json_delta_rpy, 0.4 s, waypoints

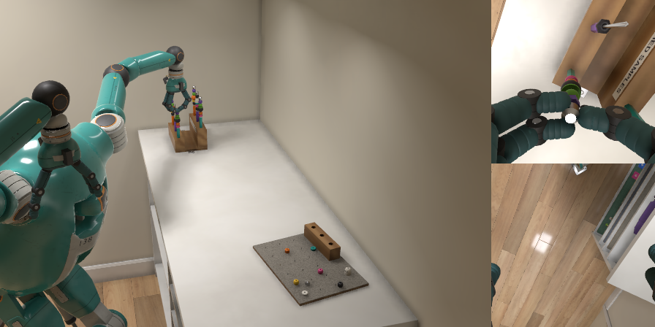R 278 -284 1166, -1 0 -100, 47 88 0, 126, tips 0 -75 146, 12 74 147, -12 74 147. L 67 801 968, 0 0 -100, 56 83 0, 2, tips 0 12 129, 12 -10 131, -12 -6 129. Base. Camera 971 -1208 1772, -26 86 -43, 96 29 0

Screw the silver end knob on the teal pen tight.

{"right": {"position": {"x": -0.4, "y": 0.0, "z": 0.0}, "rotation": {"roll": -0.1, "pitch": -0.1, "yaw": -0.2}}, "left": {"position": {"x": 2.0, "y": -3.0, "z": -0.2}, "rotation": {"roll": 0.4, "pitch": -0.3, "yaw": -54.4}, "grip": 0.00, "thumb": {"thumb_x": 0.0, "thumb_y": -4.9, "thumb_z": -2.9}, "index": {"index_x": 0.0, "index_y": 5.6, "index_z": -2.7}, "middle": {"middle_x": 0.0, "middle_y": 1.1, "middle_z": -0.6}}, "base": {"forward": 0.2, "left": -0.2, "turn_left": 0.0}}
